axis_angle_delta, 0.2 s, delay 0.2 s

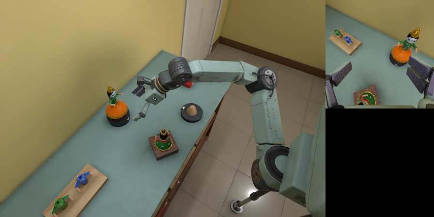R 789 58 249, 57 40 -72, 56 -83 -2, 120. Base. Camera 444 407 865, 31 -52 -80, -85 -52 0

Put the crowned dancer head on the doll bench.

position: 4.3 -4.3 -1.2; rotation: 0.22 -0.66 -0.72 8.6
base: 0.0 0.0 0.0
